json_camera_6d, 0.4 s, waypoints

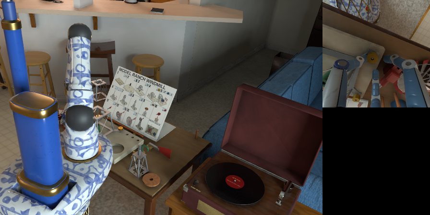R -462 100 1638, -9 87 49, -69 -41 59, 41, tips 0 -30 147, 25 14 146, -23 12 146. Base. Camera 1009, 8 -86 -51
{"arm": {"position": [-0.462, 0.100, 1.638], "rotation": [-0.715, 0.290, -0.636, -0.694, -0.409, 0.593], "gripper": 0.041, "thumb": [0.000, -0.030, 0.147], "index": [0.025, 0.014, 0.146], "middle": [-0.023, 0.012, 0.146]}, "base": [0.000, 0.000, 0.000]}

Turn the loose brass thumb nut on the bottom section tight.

{"arm": {"position": [-0.482, 0.114, 1.611], "rotation": [-0.715, 0.290, -0.636, -0.693, -0.412, 0.592], "gripper": 0.039, "thumb": [0.000, -0.026, 0.146], "index": [0.024, 0.014, 0.147], "middle": [-0.024, 0.013, 0.146]}, "base": [0.000, 0.000, 0.001]}
